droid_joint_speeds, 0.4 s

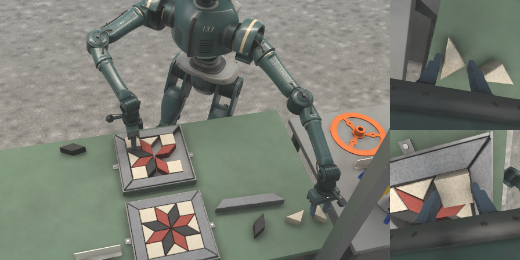R joints 86 20 -107 81 -91 71 -69, 496 -72 68, 0 1 -100, -75 -66 0, 57. L joints 58 63 -66 26 -92 66 7, 419 723 43, 11 11 -99, 73 -68 0, 47. Torso joints 427. Base. Camera 1519 650 1584, -60 -26 -76, -46 89 6

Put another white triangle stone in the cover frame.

[-0.06, -0.03, -0.02, -0.06, -0.04, -0.05, -0.01, 0.59, 0.00, 0.00, 0.00, 0.00, 0.00, 0.00, 0.00, 0.75, 0.000, 0.000, 0.000, 0.000]
